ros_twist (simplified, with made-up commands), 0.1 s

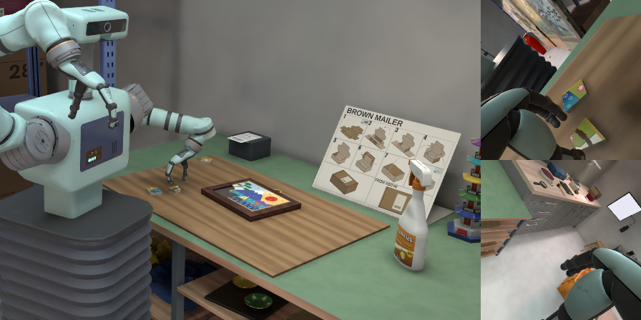R 362 -392 536, 0 0 -100, 100 0 0, 81, tips 13 -10 103, 18 89 104, 3 90 105. L 13 512 56, 0 0 -100, 46 89 0, 42, tips 13 -13 105, 18 -67 105, 3 -67 105. Base. Camera 1137 -1366 874, -40 86 -32, 90 44 5

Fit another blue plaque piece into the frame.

right_twist: {linear: {x: 0.000, y: 0.000, z: 0.000}, angular: {x: 0.00, y: 0.00, z: 0.00}}
right_gripper: {position: 0.081}
right_thumb: {thumb_x: 0.000, thumb_y: 0.000, thumb_z: 0.000}
right_index: {index_x: 0.000, index_y: 0.000, index_z: 0.000}
right_middle: {middle_x: 0.000, middle_y: 0.000, middle_z: 0.000}
left_twist: {linear: {x: -0.030, y: 0.001, z: -0.024}, angular: {x: -0.01, y: -0.02, z: -0.22}}
left_gripper: {position: 0.041}
left_thumb: {thumb_x: 0.000, thumb_y: 0.000, thumb_z: 0.000}
left_index: {index_x: 0.000, index_y: 0.000, index_z: 0.000}
left_middle: {middle_x: 0.000, middle_y: 0.000, middle_z: 0.000}
cmd_vel: {linear: {x: 0.000, y: 0.000}, angular: {z: 0.00}}
